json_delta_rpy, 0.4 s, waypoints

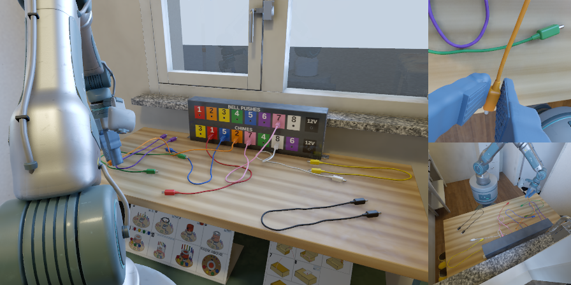R 347 438 57, -4 -22 -98, -2 -98 22, 12. Base. Camera -60 -317 460, 68 61 -40, 66 -75 -3

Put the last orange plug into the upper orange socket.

{"arm": {"position": {"x": 61.7, "y": -18.4, "z": 22.3}, "rotation": {"roll": 0.4, "pitch": 1.7, "yaw": -26.8}, "grip": 0.00}, "base": {"forward": -0.1, "left": -0.1, "turn_left": 0.0}}
